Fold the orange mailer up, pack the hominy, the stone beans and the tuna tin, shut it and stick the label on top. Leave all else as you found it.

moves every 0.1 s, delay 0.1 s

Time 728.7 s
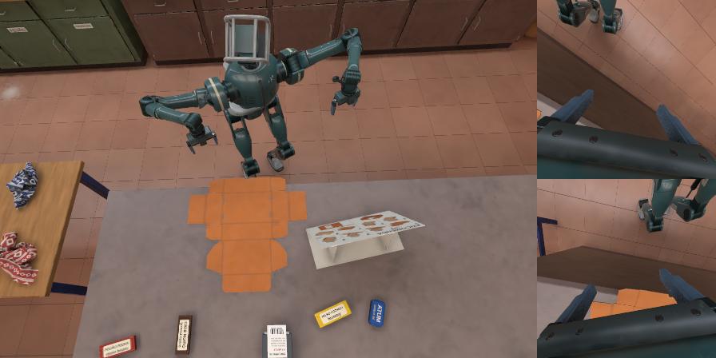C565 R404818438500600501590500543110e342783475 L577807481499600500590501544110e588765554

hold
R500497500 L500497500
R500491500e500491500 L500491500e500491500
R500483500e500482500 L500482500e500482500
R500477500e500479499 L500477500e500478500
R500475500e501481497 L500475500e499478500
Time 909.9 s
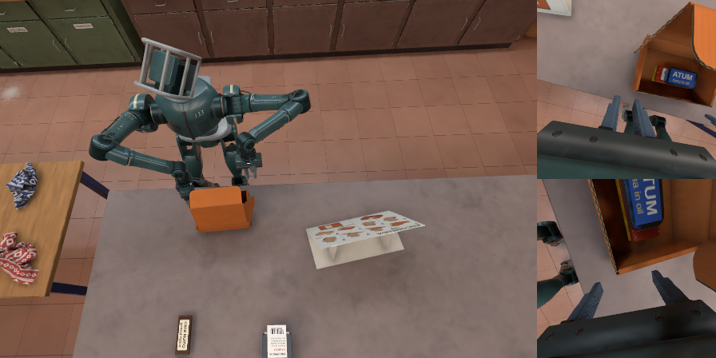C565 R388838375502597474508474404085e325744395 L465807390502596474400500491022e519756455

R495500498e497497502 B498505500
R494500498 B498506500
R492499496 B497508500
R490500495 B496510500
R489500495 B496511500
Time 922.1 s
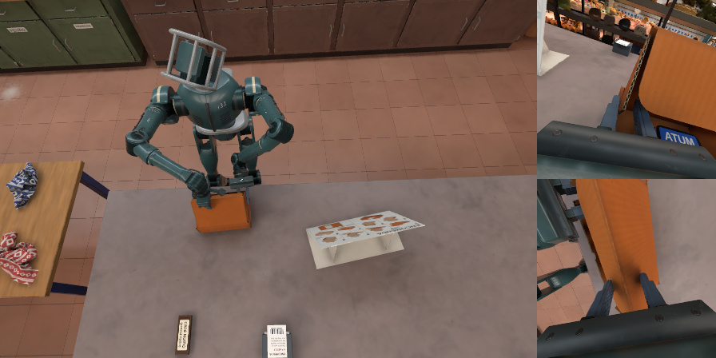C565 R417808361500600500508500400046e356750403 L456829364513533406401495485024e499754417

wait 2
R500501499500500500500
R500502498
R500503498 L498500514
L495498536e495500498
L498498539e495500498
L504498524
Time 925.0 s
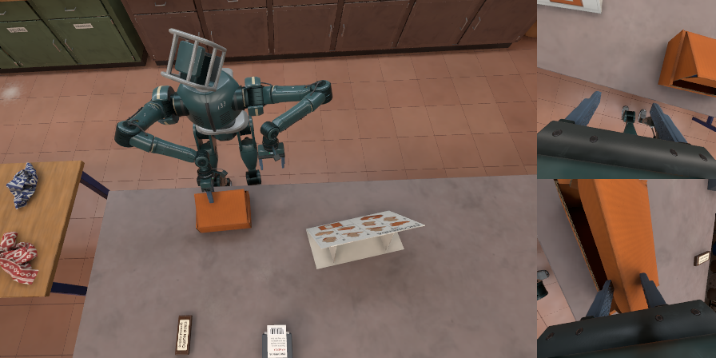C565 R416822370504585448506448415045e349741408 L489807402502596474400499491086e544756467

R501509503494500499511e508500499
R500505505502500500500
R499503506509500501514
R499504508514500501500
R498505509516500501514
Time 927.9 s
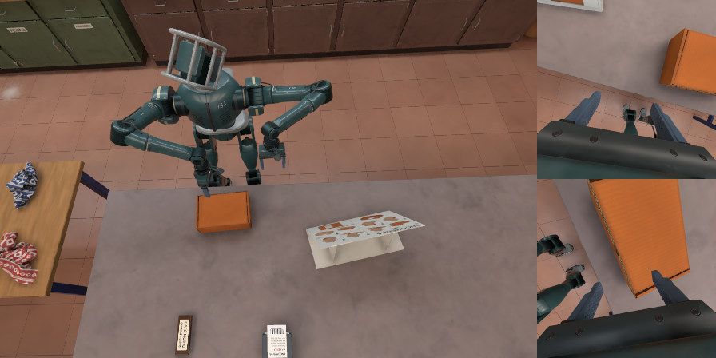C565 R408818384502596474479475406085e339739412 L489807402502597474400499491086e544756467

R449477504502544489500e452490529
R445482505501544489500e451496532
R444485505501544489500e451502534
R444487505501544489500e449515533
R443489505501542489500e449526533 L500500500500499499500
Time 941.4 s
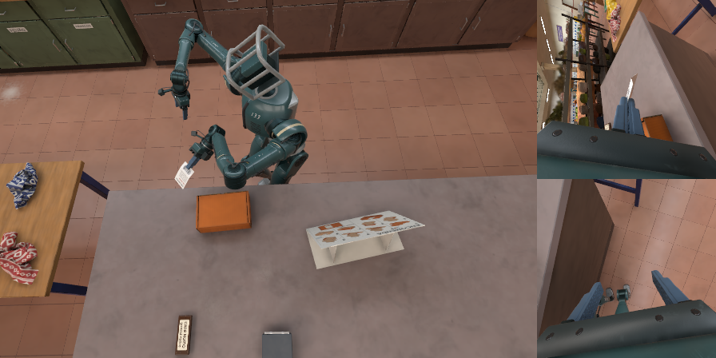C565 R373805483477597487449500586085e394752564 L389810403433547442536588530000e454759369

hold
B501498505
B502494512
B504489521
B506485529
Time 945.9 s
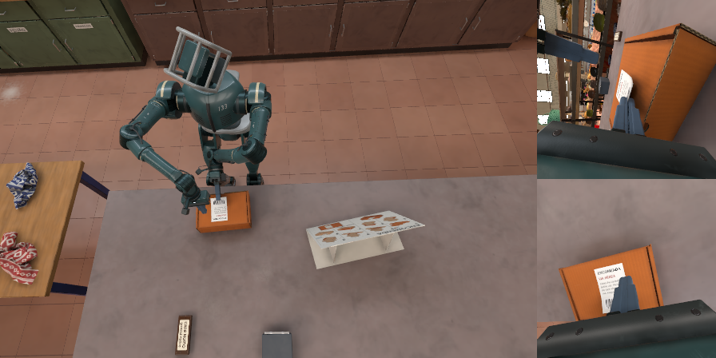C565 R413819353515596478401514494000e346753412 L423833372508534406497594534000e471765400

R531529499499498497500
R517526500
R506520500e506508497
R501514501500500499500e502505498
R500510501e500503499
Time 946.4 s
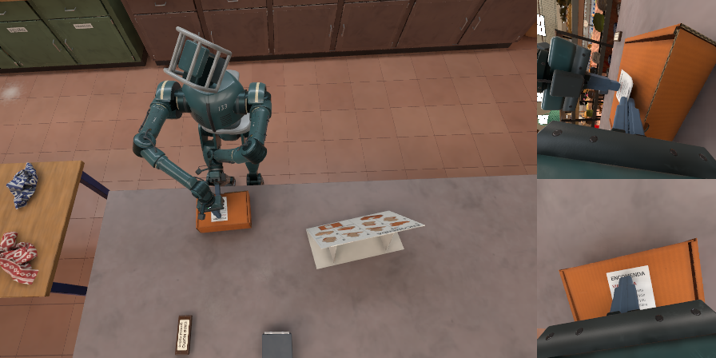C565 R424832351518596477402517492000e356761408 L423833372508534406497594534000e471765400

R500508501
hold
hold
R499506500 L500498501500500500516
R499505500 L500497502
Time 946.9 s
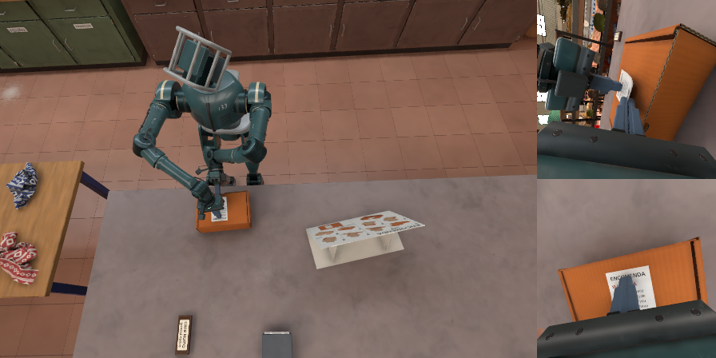C565 R424833352519595477402518492000e356762408 L423833372508534406497594534000e471765400

L500497502
L500497503
L499493513e489488504
R500503501 L502487523501499502500e484474509
R499496505 L521482522509494515500e522469508
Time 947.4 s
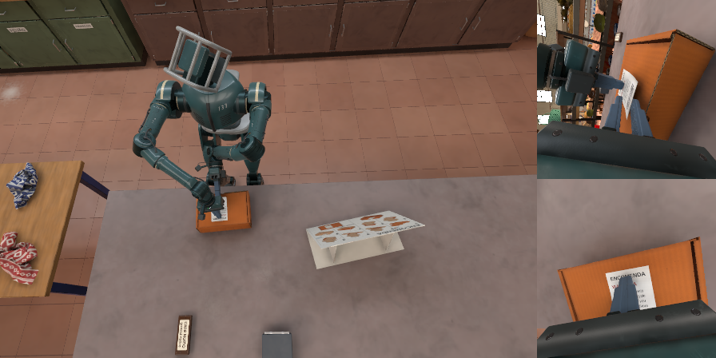C565 R424833352519595477402518492000e356762408 L423829379508535407496594535016e467759402

R499488511 L541480516518487529540e571471509
R500488518 L549479512522483533540e594478517
R499495525 L548481511522481531540e596485529
R497506518 L549482510522478530540e594495542
R499516507 L551482509523475528540e590508551
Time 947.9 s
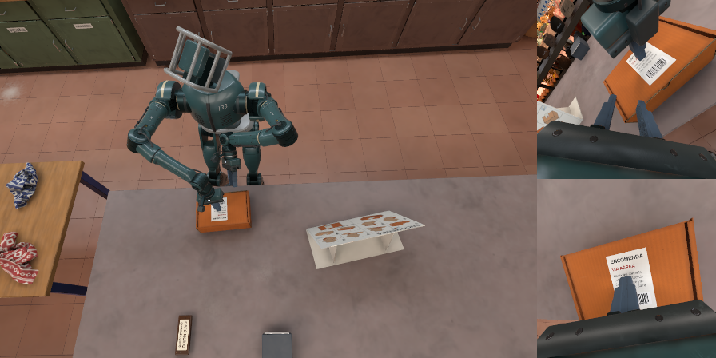C565 R423830361519595477402518492000e352756410 L448818386505570429436557552045e513748415

R501514501 L553483508523472526540e577517555
R500506501 L553483508524469524500
R500496504 L552484508525468520500
R499487509 L552485506525468516500
R498484517 L535490504517478510500
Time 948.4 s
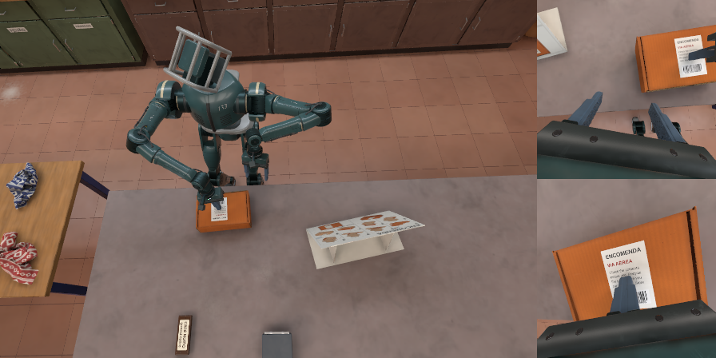C565 R423831363519596477402518492000e351755410 L476808391499595469401503514085e544760443

R497487525 L514496502507491503500
R498504520
R499521508
R501520501
R501507500500499500540
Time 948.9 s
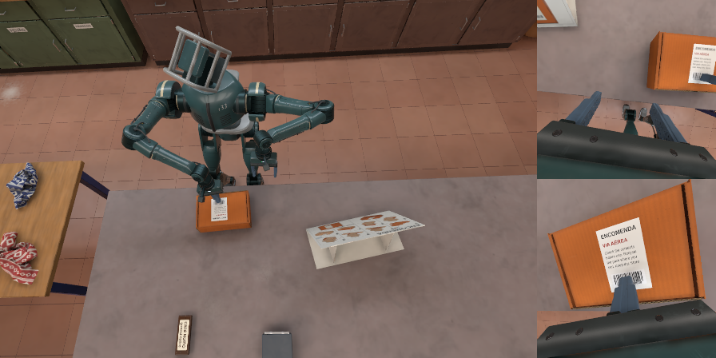C565 R422833371519596477402517492000e349753411 L480807391498597474400500507085e545761444

R501491500500499500540 L500500500
R499477500500500500540
R485466500500502501540
R467464504500502503540
R456468509500503503540
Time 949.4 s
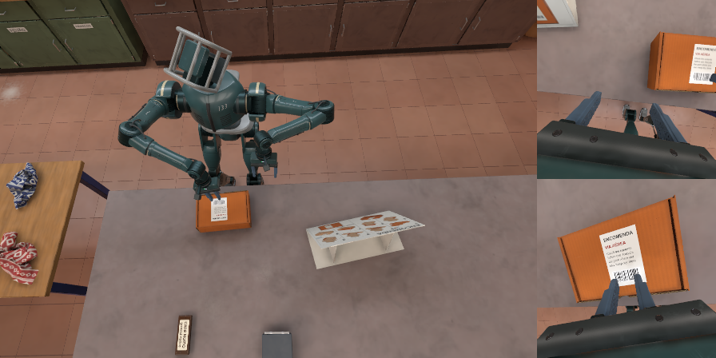C565 R418823371517596477402516493032e346749414 L480807391498597475400500507085e545761444

R451475514500503504540e463481526
R448480517500503504540e462484529
R447483519500503504500
R446486521500503504500
R446489522500503505500
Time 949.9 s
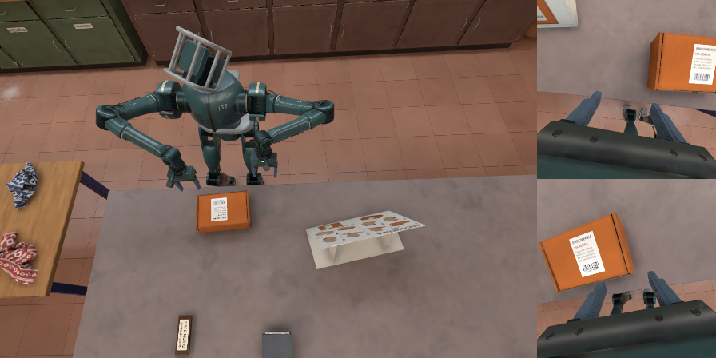C565 R390810380510596475401510498077e325741428 L480807391498597474400500507085e545761444

R447491522500503505500
R449492522500503504500e466506538
R452493522500503504500e469508538
R454495521500503504500
R457496520500503503500e472523533
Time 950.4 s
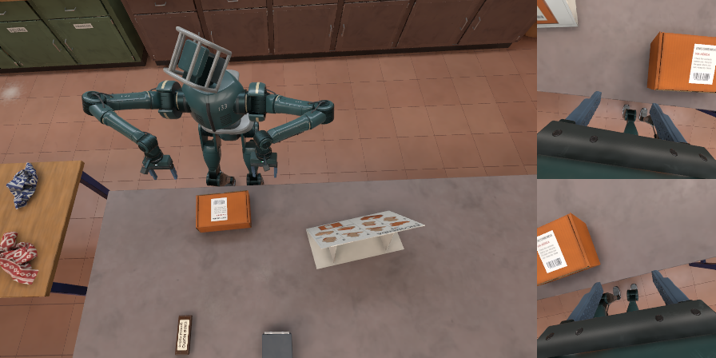C565 R360805393502597474400503504085e300745452 L480807391498597474400500507085e545761444

R460497518500503503500e475528530
R474498512
R490500505
R499500500
hold
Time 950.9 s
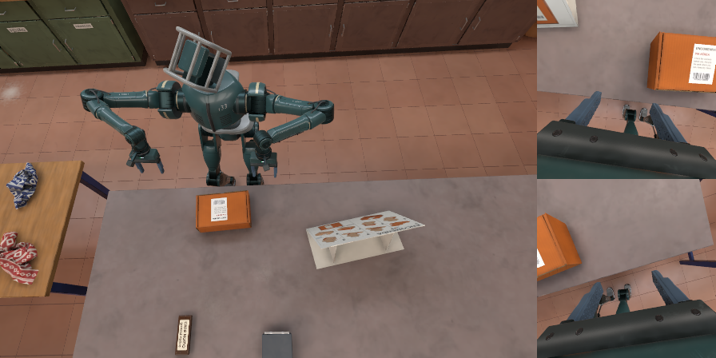C565 R349805399499597474400501506085e293753461 L480807391498597474400500507085e545761444

hold
R499500500
hold
hold
hold
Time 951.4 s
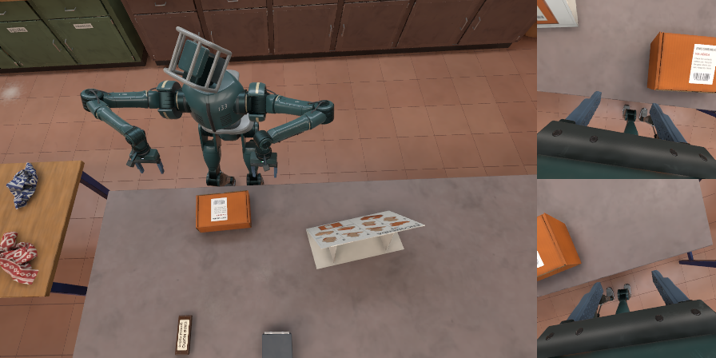C565 R349805399499597474400501506085e293753461 L480807391498597474400500507085e545761444

hold
hold
hold
hold
hold
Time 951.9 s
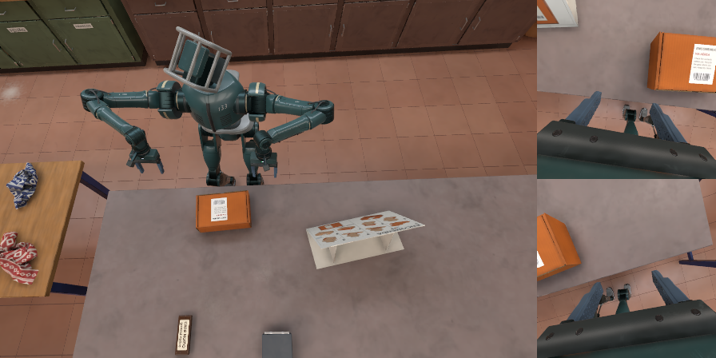C565 R349805399499597474400501506085e293753461 L480807391498597474400500507085e545761444

done
